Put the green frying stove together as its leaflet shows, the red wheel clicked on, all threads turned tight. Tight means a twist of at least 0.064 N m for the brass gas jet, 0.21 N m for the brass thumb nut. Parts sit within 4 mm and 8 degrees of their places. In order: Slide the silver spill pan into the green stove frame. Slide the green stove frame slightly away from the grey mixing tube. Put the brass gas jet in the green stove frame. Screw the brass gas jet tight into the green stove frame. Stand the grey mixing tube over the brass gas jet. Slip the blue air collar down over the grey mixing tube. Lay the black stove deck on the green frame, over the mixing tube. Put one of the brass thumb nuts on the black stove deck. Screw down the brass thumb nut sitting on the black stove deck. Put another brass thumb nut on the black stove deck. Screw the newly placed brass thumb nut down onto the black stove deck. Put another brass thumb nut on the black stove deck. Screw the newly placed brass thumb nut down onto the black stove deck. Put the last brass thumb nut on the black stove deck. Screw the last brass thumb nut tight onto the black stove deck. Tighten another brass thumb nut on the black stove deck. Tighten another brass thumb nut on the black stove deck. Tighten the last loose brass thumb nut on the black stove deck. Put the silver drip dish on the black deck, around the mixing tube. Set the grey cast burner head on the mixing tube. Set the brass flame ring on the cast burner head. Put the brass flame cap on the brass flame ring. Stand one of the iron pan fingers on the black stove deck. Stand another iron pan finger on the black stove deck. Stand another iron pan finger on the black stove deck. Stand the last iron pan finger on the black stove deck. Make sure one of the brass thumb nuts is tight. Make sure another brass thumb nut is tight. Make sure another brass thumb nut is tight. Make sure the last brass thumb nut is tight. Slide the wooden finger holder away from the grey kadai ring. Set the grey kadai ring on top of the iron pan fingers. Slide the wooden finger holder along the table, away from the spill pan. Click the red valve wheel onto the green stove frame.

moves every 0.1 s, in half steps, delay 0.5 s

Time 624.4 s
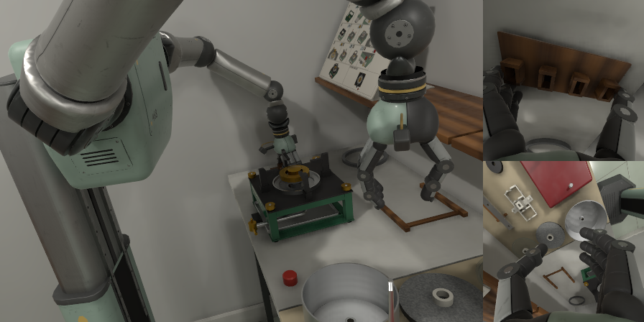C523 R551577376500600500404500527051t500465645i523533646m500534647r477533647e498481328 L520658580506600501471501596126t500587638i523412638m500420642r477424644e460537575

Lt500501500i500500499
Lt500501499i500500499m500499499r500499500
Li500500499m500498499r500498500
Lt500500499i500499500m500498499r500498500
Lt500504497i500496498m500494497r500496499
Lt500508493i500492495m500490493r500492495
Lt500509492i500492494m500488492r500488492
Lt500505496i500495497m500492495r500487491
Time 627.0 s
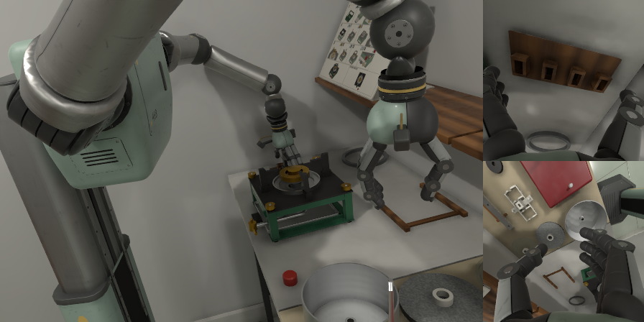C523 R551577376500600500404500527051t500465645i523533646m500534647r477533647e498481328 L519653580506600500471501596126t500595632i523406634m500406634r477406634e457534576

L514494501500500498500t500496503i500502501m500503502r500502501
L530488504500498494500t500493506i500506504m500507505r500506504
L549484507501496490500t500490508i500509506m500510507r500509506
L563482510503496486500t500488509i500511508m500512508r500511508
L587482512503494480500t500487508i500511508m500512508r500512508e535504490
L605482517504492476500t500486507i500512507m500512507r500512507e543506485
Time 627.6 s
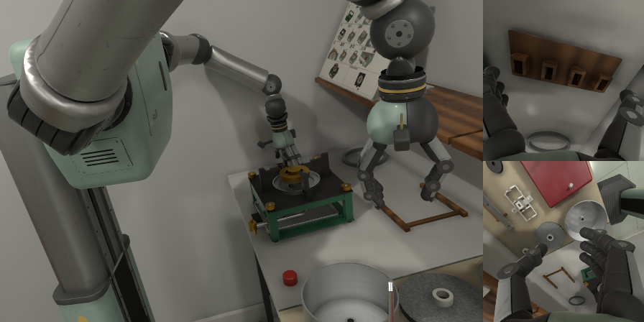C523 R551577377500600500404500527051t500465645i523533646m500534647r477533647e498481328 L520653580506600500471501596126t500595632i523406634m500406634r477406634e457534576

L619484518504492472500t500486504i500512505m500511504r500512505e547514481
L619490516504492470500t500489502i500513503m500512502r500512503e549522479
L619492516504490466500t500494501i500511501m500510501r500510501e547526477
L617494518503490462500t500501500i500510500m500510500r500510500
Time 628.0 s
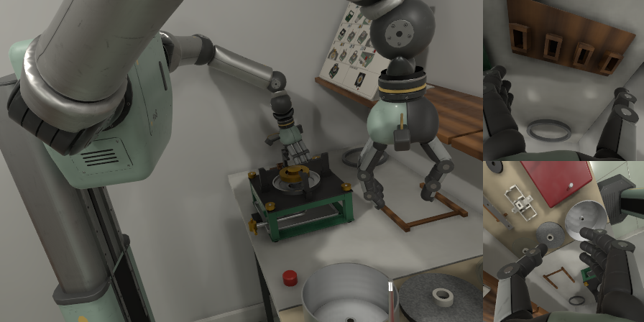C523 R551577377500600500404500527051t500465645i523533646m500534647r477533647e498481328 L532650583514599501468503595126t500586639i523415640m500417641r477415640e462535575

L613500518503492460500i500509500m500510500r500509500
L609508517503492462500t500499500i500510500m500511500r500510500
L583524512501494478500t500494500i500511500m500511500r500511500
L553536506500496494500t500490500i500512500m500511500r500512500
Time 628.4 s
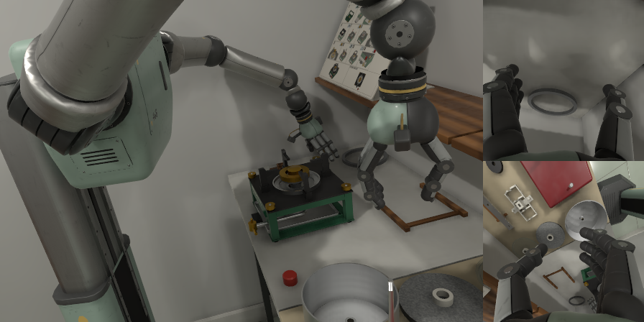C523 R551578377500600500404500527051t500465645i523533646m500534647r477533647e498481328 L559647587535594506464508593122t500571645i523430647m500431646r477430646e472539570

L524526502500496500500t500489500i500512500m500512500r500512500
L504506498500498500500t500488500i500512500m500512500r500512500
Lt500489500i500512500m500511500r500512500
Lt500489500i500505500m500505500r500505500
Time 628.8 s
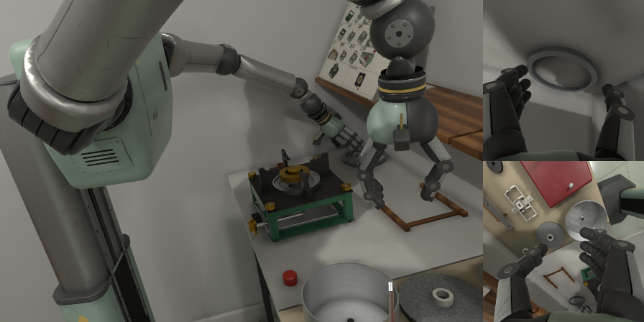C523 R551577377500600500404500527051t500465645i523533646m500534647r477533647e498481328 L584648592558581510461516591111t500572645i523442646m500443647r477441647e484549562

L496498498t500489500i500505500m500504500r500505500
Lt500488500r500503500
Lt500488500
Lt500499500r500501500
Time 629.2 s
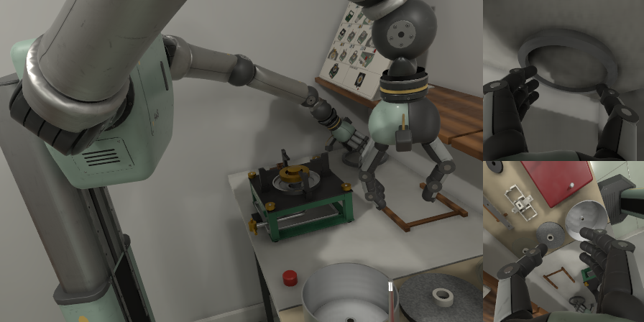C523 R551578376500600500404500527051t500465645i523533646m500534647r477533647e498481328 L590653593558581511460517590085t500560645i523455646m500457647r477455646e489553557

Lt500496500i500504500m500504500r500504500
Lt500499499i500501500m500501500r500501500
Lt500496499
Lt500495500i500499500m500499500r500499500
